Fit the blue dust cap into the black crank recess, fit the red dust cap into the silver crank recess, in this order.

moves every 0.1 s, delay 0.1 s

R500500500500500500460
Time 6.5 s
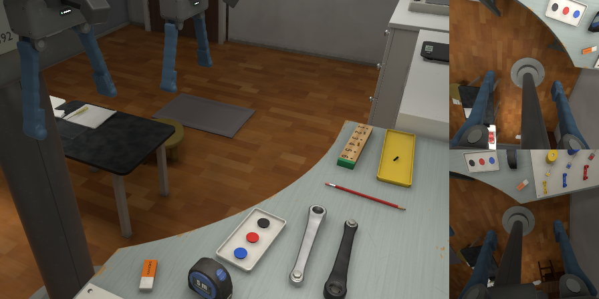C534 R444575380500600500454500411124e390524318 L480588442500600500454500411124e505535520

R507505499498504499460
R519512499496510498460
R530520498494517498500
R538526498492521497500
R541529497491523496460
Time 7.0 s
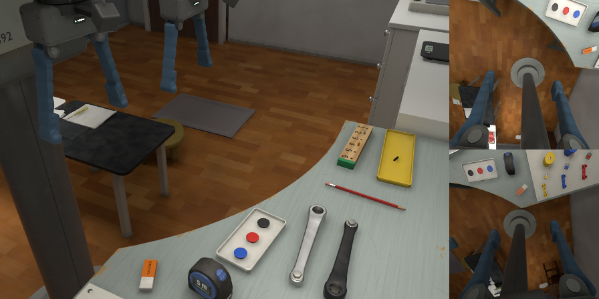C534 R450578380501600496444497417098e394525319 L480588442500600500454500411124e505535520

R541530497490523495460
R541530497490524495460
R541531497491524495476
R541532497491524495500
R541533497491524495500
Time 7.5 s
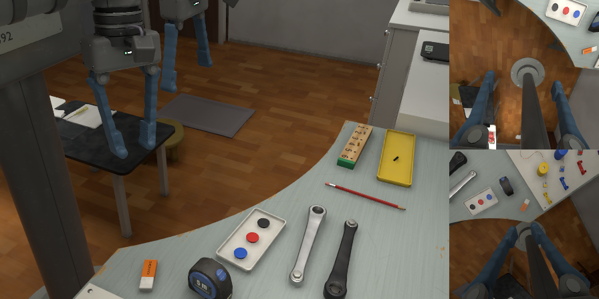C534 R466590379502599483421491440030e408528326 L480588442500600500454500411124e505535520

R540533497490524495500e536517526
R539533497490524496500e536519527
R538534497490524496500
R538534497490524495500
R537536498490523495500
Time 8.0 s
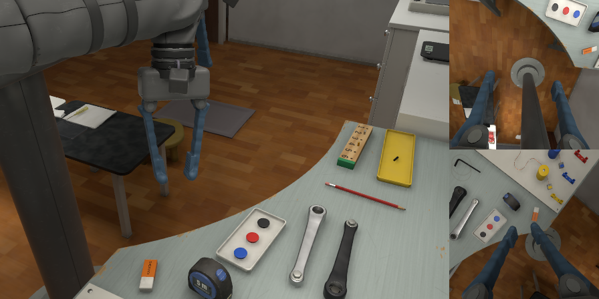C534 R481603377499595470405490470030e422534336 L480588442500600500454500411124e505535520

R536536498490523495500
R535538498491523495500e530517538
R534538498491524495500
R532539498491524495500
R530540498490524495500e527521547
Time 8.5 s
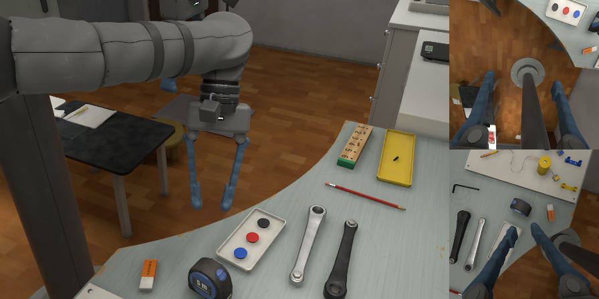C534 R495617376492591460400493502030e435541350 L480588442500600500454500411124e505535520

R528542498491522496500
R525543498492519496500
R520542499494514496500
R514538499496508497500
R508528500
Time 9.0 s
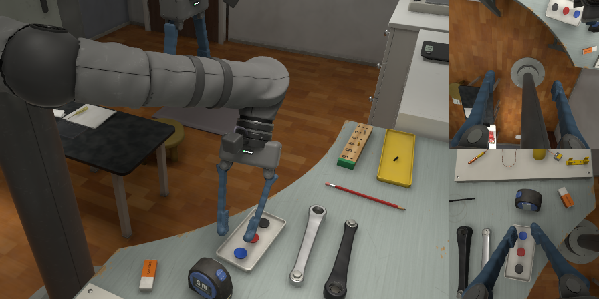C534 R505633376484587453404499529030e444551368 L480588442500600500454500411124e505535520

hold
hold
hold
R500501500
hold
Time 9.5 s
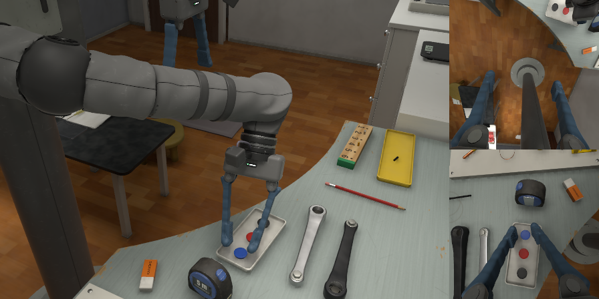C534 R506639376485586452405500531030e445556372 L480588442500600500454500411124e505535520

hold
R500502500
R500504500
R500508499
R500512500
R500513500
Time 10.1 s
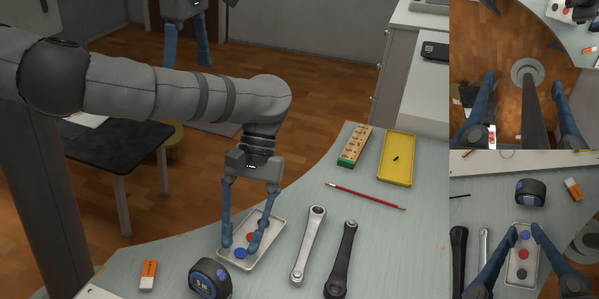C534 R506640376485587452405500531030e445557372 L480588442500600500454500411124e505535520

R500512500e501503505
R500509500
R500508499
R500507500
hold
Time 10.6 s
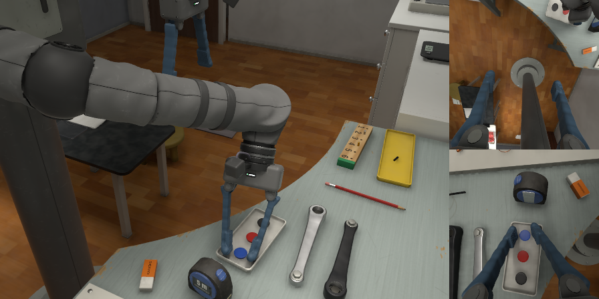C534 R506644376485586452405500531030e445559374 L480588442500600500454500411124e505535520

hold
hold
R500501500
R500499500
R500498500
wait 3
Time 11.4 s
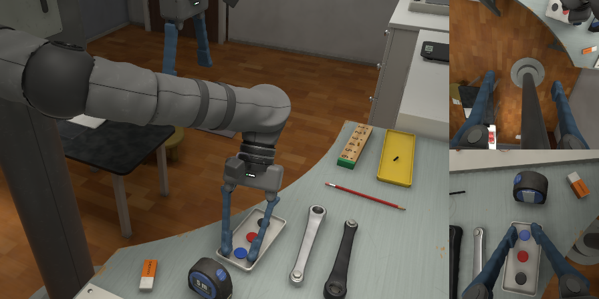C534 R506644376485587452405500531030e445559374 L480588442500600500454500411124e505535520

hold
R500500499500500500487
hold
hold
R500500500
hold
hold
hold
R500500500500500500493
R500500500500500500504
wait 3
